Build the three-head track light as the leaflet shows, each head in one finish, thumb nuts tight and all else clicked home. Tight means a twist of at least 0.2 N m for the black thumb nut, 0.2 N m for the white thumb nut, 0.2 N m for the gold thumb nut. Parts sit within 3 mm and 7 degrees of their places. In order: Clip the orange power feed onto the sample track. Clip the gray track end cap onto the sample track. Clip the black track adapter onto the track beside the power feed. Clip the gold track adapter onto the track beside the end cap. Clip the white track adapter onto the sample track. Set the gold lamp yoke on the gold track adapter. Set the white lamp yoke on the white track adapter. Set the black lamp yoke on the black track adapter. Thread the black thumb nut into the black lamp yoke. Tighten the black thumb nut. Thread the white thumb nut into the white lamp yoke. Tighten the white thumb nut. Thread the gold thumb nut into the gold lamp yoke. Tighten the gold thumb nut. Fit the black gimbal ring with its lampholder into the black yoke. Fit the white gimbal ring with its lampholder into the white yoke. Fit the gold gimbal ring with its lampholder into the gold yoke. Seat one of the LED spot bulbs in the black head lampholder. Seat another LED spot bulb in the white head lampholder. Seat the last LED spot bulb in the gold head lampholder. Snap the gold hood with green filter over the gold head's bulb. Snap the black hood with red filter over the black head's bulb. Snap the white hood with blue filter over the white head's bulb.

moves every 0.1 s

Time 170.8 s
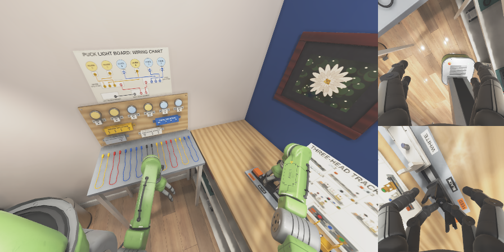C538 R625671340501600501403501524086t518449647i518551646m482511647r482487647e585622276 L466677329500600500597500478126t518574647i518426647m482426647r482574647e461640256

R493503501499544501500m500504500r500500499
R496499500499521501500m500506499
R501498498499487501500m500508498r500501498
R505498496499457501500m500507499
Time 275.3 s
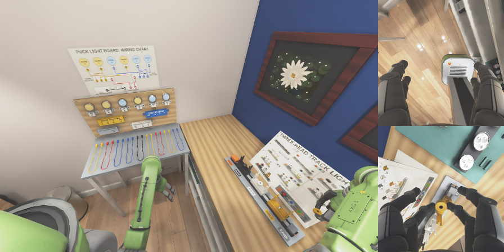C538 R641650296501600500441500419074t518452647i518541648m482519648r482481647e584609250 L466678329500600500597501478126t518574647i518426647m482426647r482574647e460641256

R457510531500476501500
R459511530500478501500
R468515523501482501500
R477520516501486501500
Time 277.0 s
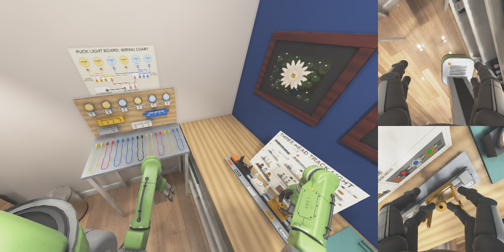C538 R624671309500600500473500404074t518452647i518541648m482519648r482481647e575620251 L466678329500600500597500478126t518574647i518426647m482426647r482574647e460641256

R499507499
R500504499
hold
hold
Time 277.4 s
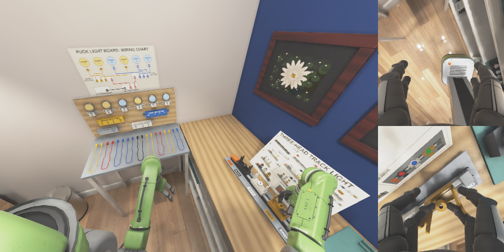C538 R624673309500600500473500404074t518452647i518541648m482519648r482481647e575621251 L466678329500600500597500478126t518574647i518426647m482426647r482574647e460641256

R499499499
hold
R499502499
R499504499
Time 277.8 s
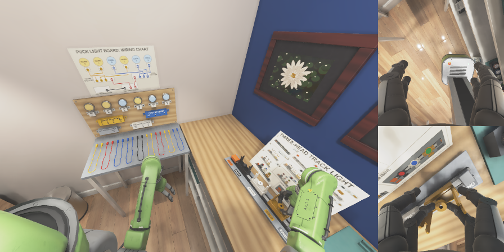C538 R624674309500600500473500404074t518452647i518541648m482519648r482481647e575622251 L466678329500600500597500478126t518574647i518426647m482426647r482574647e460641256

R499503499
R499501499500503500500
R498500496500520499500
R496500494500540499500
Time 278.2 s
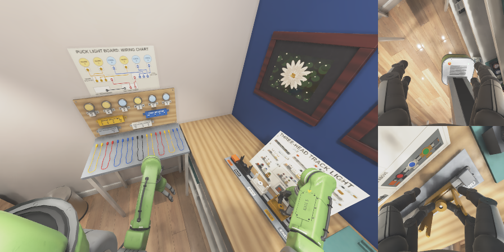C538 R624674309500600500462500407074t518452647i518541648m482519648r482481647e575623251 L465678329500600500597500478126t518574647i518426647m482426647r482574647e460641256

R494500493500550500500
R493500493500551500500
R492501495500551500500
R492500497500552500500
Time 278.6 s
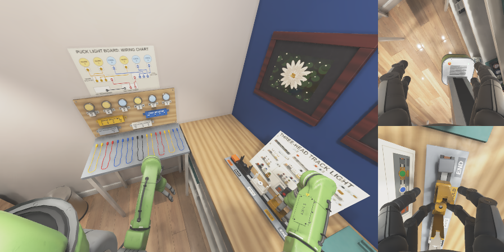C538 R622675307501600500410501457074t518452647i518541648m482518647r482480648e573627249 L466678329500600500597500478126t518574647i518426647m482426647r482574647e460641256

R491500498500552501500
R491500499500552501500
R492500501500551500500e498505500
R493500502500548500500
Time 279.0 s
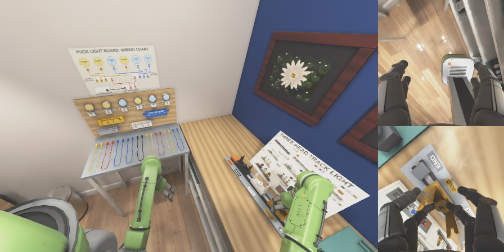C538 R618675307500600500405500531074t518452647i518541648m482518647r482480648e572630248 L466678329500600500597500478126t518574647i518426647m482426647r482574647e460641256

R495500501500531500500
hold
hold
R499500499500500501500
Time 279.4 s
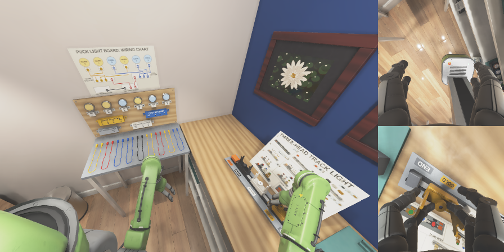C538 R617675307501600500417501555074t518452647i518541648m482518647r482480648e571631248 L466678329500600500597500478126t518574647i518426647m482426647r482574647e460641256

hold
hold
Rt500497500i500505500m500504500r500496500
Rm500503500r500497500
Ri500505499m500503499r500497499
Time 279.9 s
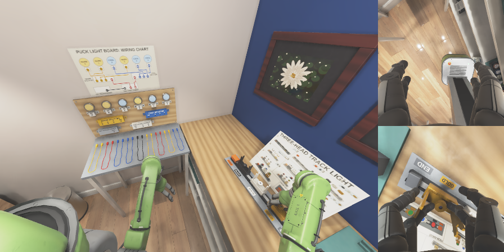C538 R617675307500600500417500555079t518450647i518545648m482520647r482478648e571631248 L466678329500600500597500478126t518574647i518426647m482426647r482574647e460641256

Ri500504499m500503500r500497500
Ri500504499m500503500r500496500
Ri500504499m500504500r500496500
hold
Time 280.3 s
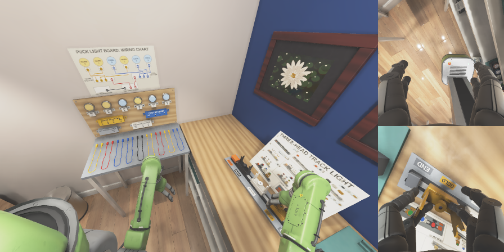C538 R617675307500600500417500555085t518449647i518550647m482524647r482474647e571631248 L466678329500600500597500478126t518574647i518426647m482426647r482574647e460641256

Rm500503500r500497500
Rm500504500r500496500
R500499499
Rm500504499
Rm500503499
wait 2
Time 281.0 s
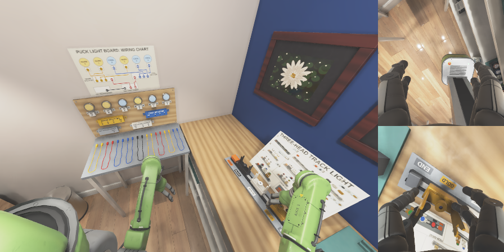C538 R617675307500600500417500555086t518449647i518551646m482531646r482469647e571631248 L466678329500600500597500478126t518574647i518426647m482426647r482574647e460641256

hold
R500500500
hold
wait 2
R500490499
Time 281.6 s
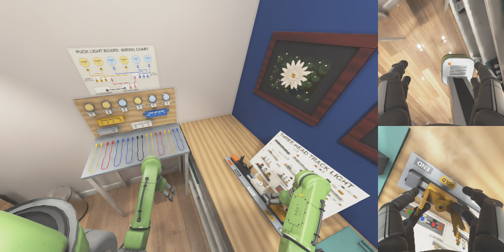C538 R617675307500600500417500555086t518449647i518551646m482531646r482469647e572631248 L466678329500600500597500478126t518574647i518426647m482426647r482574647e460641256

R500483499
R500486498
hold
hold
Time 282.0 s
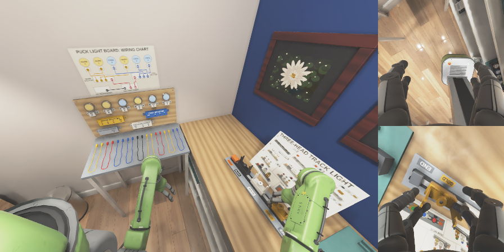C538 R618670307500600500417500555086t518449647i518551646m482531646r482469647e572629249 L466678329500600500597500478126t518574647i518426647m482426647r482574647e460641256

hold
Rm500491500r500509499
Rm500490501r500512500
Rm500490501r500511500
Rm500489500r500511500
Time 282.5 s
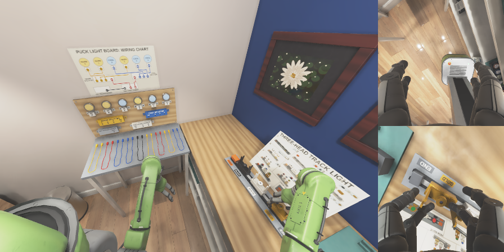C538 R618670307500600500417500555086t518449647i518551646m482522647r482479647e572629249 L466678329500600500597500478126t518574647i518426647m482426647r482574647e460641256

hold
hold
Rm500497500
hold
hold
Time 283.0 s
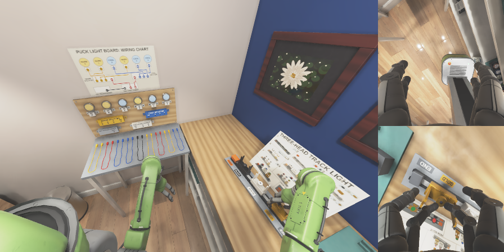C538 R618670307500600500417500555086t518449647i518551646m482513647r482487647e572629249 L466678329500600500597500478126t518574647i518426647m482426647r482574647e460641256

R503501498500475500500
R507502497500451500500
R509501497500440499500
R509499499500439499500
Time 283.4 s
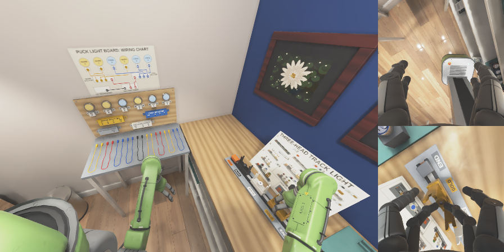C538 R620671306500600500400500502086t518449647i518551646m482513647r482487647e573626249 L466678329500600500597500478126t518574647i518426647m482426647r482574647e460641256

R508499501500439500500
R507499503500439500500
R507499505501439500500
R506500506501442500500
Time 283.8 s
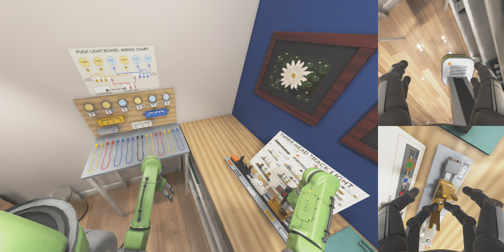C538 R623671308500600500436499424086t518449647i518551646m482513647r482487647e574622250 L466678329500600500597500478126t518574647i518426647m482426647r482574647e460641256

R503504505501458499500
R500508502501480499500
R498508496500514500500
R496508492499544500500
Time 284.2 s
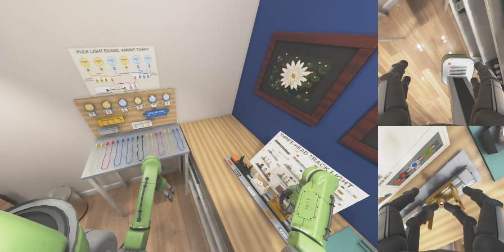C538 R625672310500600501460501408086t518449647i518551646m482513646r482487646e576621251 L466678329500600500597500478126t518574647i518426647m482426647r482574647e461641256

R493508492499559500500
R491508493499563500500
R490507495499563501500m500500502r500500501e494511495
R490507497499563501500e494510496
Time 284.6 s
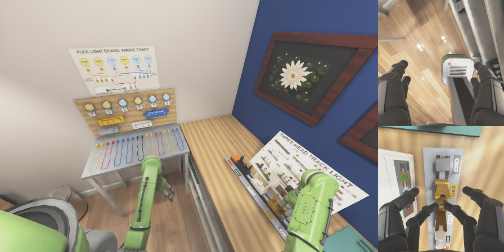C538 R622672307500600501405501470086t518449647i518551646m482513646r482487646e573625250 L466678329500600500597500478126t518574647i518426647m482426647r482574647e461641257

R489507499499563501500
R490507501499560501500m500501500
R493502501499544501500
R496498501498521501500m500503500r500501500
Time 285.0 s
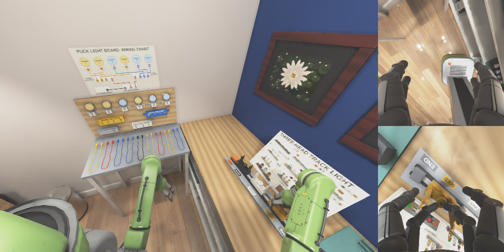C538 R619671307501600501412500547086t518449647i518551646m482511646r482486647e572629249 L466678329500600500597500478126t518574647i518426647m482426647r482574647e461640256

R501497499499487501500m500505502r500502499
R506497497500457500500r500503498
R508498496500442500500m500500501r500504497
R508499498500439500500m500498500r500502499
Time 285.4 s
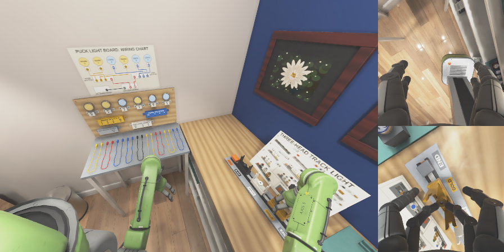C538 R620671306500600500400500502086t518449647i518551646m482516648r482488645e572625249 L465678329500600500597500478126t518574647i518426647m482426647r482574647e460640256

R508499501500439500500m500497499r500499501
R508499504500439499500
R507499506501439499500
R505500506501442500500
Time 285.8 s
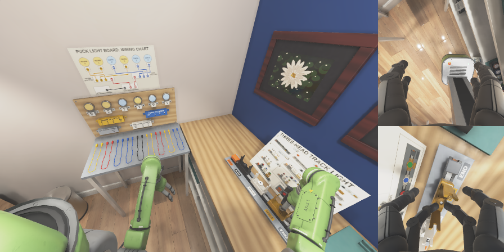C538 R624671308500600500436500424086t518449647i518551646m482513647r482487646e574621250 L466678329500600500597500478126t518574647i518426647m482426647r482574647e460640256

R503504504500458500500
R500508501500481499500
R497508496500515499500r500499500
R495508492500544500500m500500501r500498501
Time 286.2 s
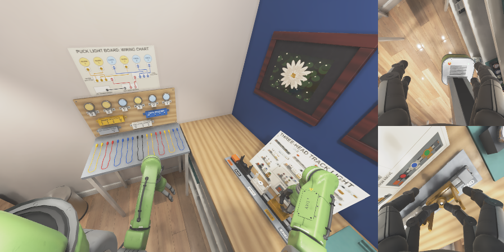C538 R625671309501600500460501408086t518449647i518551646m482513646r482487646e576620251 L466678329500600500597500478126t518574647i518426647m482426647r482574647e461640256

R493507492500559501500e494511493
R492507493499562501500m500501502r500499502e494511494
R490507495499563501500m500501503r500499503
R489507497499563500500
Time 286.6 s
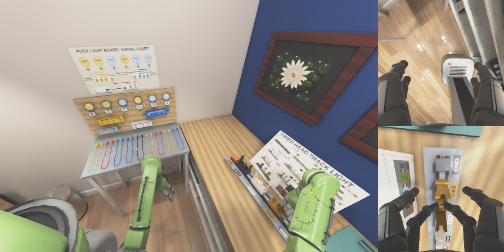C538 R622671307500600501405501470086t518449647i518551646m482513646r482488647e574624249 L466677329500600500597500478126t518574647i518426647m482426647r482574647e461640257

R489508499499563501500r500498503
R490507501499559501500
R493503502498543501500
R496499501498521501500m500502498r500499498
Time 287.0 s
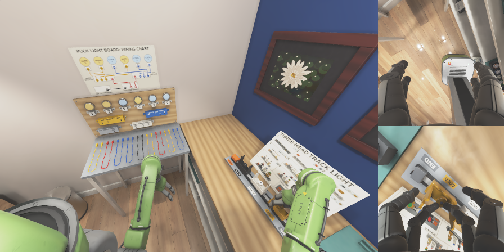C538 R619670307501600501411501546086t518449647i518551646m482512648r482487648e572628249 L466677329500600500597500478126t518574647i518426647m482426647r482574647e461640257

R501499499499487501500m500504498r500497498
R505499497500458501500m500502498r500496498
R507499496500443501500m500501500r500499499
R508499497500439500500m500499501r500501500
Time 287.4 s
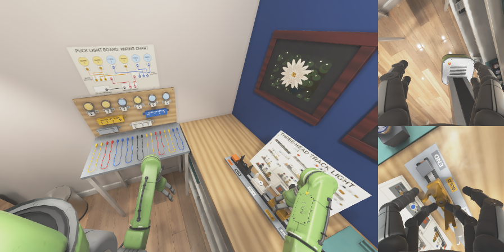C538 R620670306500600500400500502086t518449647i518551646m482514646r482485646e572625248 L465677328500600500597500478126t518574647i518426647m482426647r482574647e460640256

R508499501500439500500r500502501e504485502
R508499504500439500500
R507499506501439499500
R505501506501442499500r500501500
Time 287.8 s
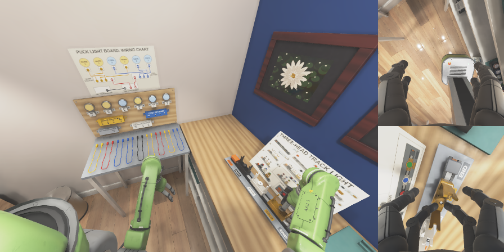C538 R624671308500600500435500424086t518449647i518551646m482513647r482486647e574620250 L466678329500600500597500478126t518574647i518426647m482426647r482574647e460641256

R503504504500458500500
R501507501500480500500
R499507496500514499500
R496507492500544499500r500501499
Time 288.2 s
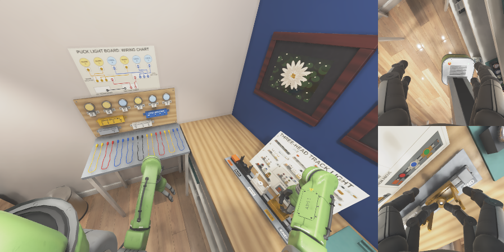C538 R625672309500600500461500408086t518449647i518551646m482513646r482486647e576620251 L466678329500600500597500478126t518574647i518426647m482426647r482574647e461641256

R494507492500559500500m500500502r500502499
R493507493500563500500m500501503r500504498
R491507495499563500500m500500503r500505498
R490507496499563500500r500506498
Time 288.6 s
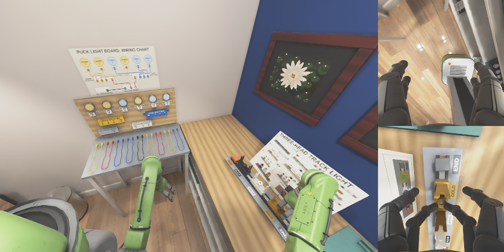C538 R622672307500600501405501470086t518449647i518551646m482512646r482486647e574625249 L466678329500600500597500478126t518574647i518426647m482426647r482574647e461641257

R490507499499563500500m500500503
R491506501499560501500
R494502501499544501500
R497498500499526501500
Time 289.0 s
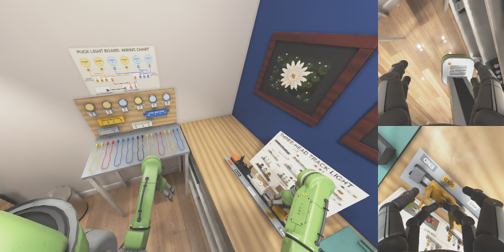C538 R618672307500600501411500546086t518449647i518551646m482510647r482489646e572629249 L466678329500600500597500478126t518574647i518426647m482426647r482574647e461641256

R499498500499512500500m500503499r500498501
Rm500507498
Rm500507498
Rm500501499
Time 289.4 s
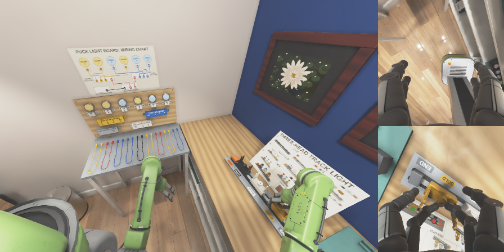C538 R618671307500600500417500555086t518449647i518551646m482516646r482488646e572629248 L465678328500600500597500478126t518574647i518426647m482426647r482574647e460641256

Rm500498500
Rm500497501
R502499499500487500500m500498501
R505500497500463500500
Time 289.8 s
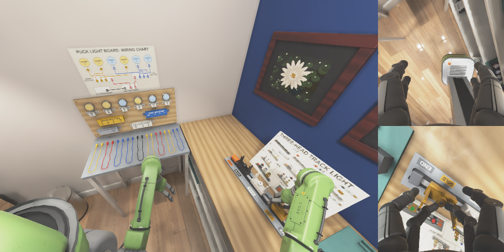C538 R618671307500600500413500550086t518449647i518551646m482514647r482487647e572628249 L466678329500600500597500478126t518574647i518426647m482426647r482574647e460641256

R508500497500446500500
R508499498500440500500
R508499500500439500500
R508500502500439500500
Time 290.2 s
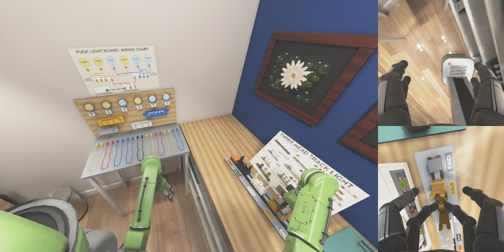C538 R621671307500600499405500469086t518449647i518551646m482513647r482487647e573624249 L466678329500600500597500478126t518574647i518426647m482426647r482574647e460641256

R507499504501439499500
R506499505501439499500
R504502505500449500500
R502507504500467500500
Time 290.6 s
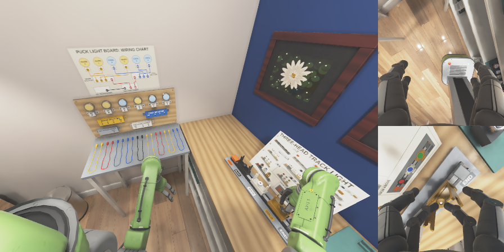C538 R624672309500600500460500409086t518449647i518551646m482513647r482487647e575620251 L466678329500600500597500478126t518574647i518426647m482426647r482574647e460641256

R500508500501497499500
R497508494500531500500m500499500
R495508492500554500500m500498501r500498501
R493507492499562500500
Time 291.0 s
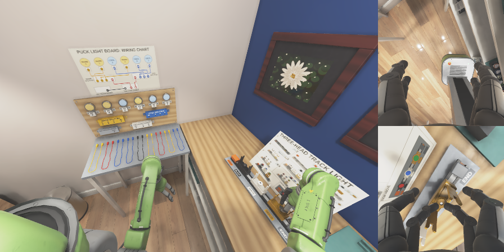C538 R624672309500600501435501424086t518449647i518551646m482514646r482488646e575622251 L466678329500600500597500478126t518574647i518426647m482426647r482574647e461641257

R491507494499563500500r500497502
R490507496499563500500m500498502
R490507498499563501500r500497502
R490508500499563501500
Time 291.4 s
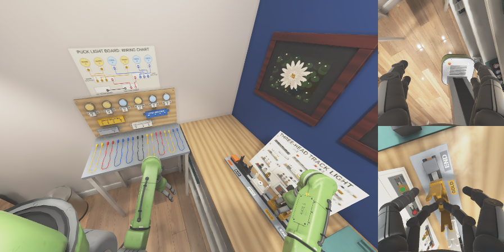C538 R621672307500600501400500503086t518449647i518551646m482512647r482487647e573627249 L466678329500600500597500478126t518574647i518426647m482426647r482574647e461641257

R492505501499552501500
R496500501499534501500
R500498499499505501500m500504499r500502499
R505498497499471500500m500507498r500503498
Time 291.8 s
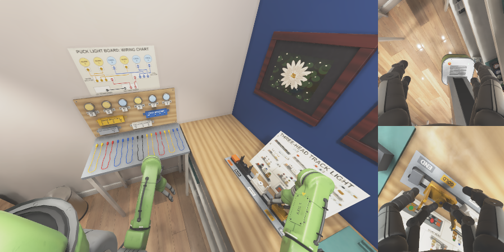C538 R618671307500600500412500548086t518449647i518551646m482511647r482486648e572629248 L466678329500600500597500478126t518574647i518426647m482426647r482574647e460641256

R507499496499448500500m500504498r500502498
R508499497500440500500m500501500r500501500
R508499500500439500500m500498501r500499501
R508499503500439499500
